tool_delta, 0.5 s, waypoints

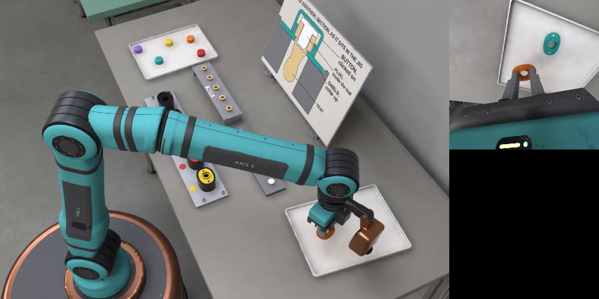R 204 1080 625, 0 100 0, 69 0 73, 22. Camera 2003, -3 78 63, 100 4 0

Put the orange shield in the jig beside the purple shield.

R698510468501500453478
